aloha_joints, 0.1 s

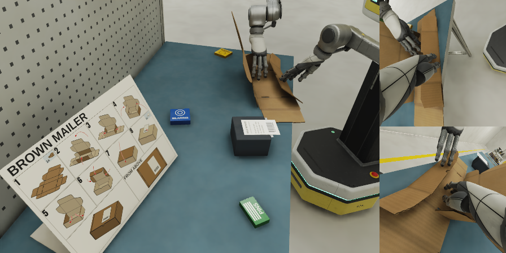R joints 57 49 -72 105 77 -52 -16, 598 -116 869, 0 -14 -99, 18 97 -14, 37, tips 26 88 116, 34 136 121, 2 147 127, -22 136 123. L joints 43 51 -59 128 54 -78 -1, 509 161 902, 8 36 -93, -25 91 33, 39, tips 30 -105 101, 29 -155 105, 3 -165 111, -22 -158 102. Torso joints 782. Base. Camera 1214 1033 1540, -19 -75 -63, -97 24 0
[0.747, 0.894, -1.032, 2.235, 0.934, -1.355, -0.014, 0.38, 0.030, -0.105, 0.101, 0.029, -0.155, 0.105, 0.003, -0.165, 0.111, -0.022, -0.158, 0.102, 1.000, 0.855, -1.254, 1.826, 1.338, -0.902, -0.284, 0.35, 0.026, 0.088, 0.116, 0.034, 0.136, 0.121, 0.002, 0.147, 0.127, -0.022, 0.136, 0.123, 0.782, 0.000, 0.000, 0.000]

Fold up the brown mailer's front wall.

[0.768, 0.839, -1.065, 2.229, 0.908, -1.443, 0.091, 0.37, 0.031, -0.105, 0.101, 0.029, -0.155, 0.105, 0.001, -0.165, 0.111, -0.029, -0.156, 0.105, 1.022, 0.845, -1.282, 1.800, 1.384, -0.961, -0.353, 0.21, 0.026, 0.088, 0.116, 0.034, 0.136, 0.121, 0.013, 0.122, 0.139, -0.023, 0.137, 0.123, 0.781, 0.000, 0.000, 0.000]
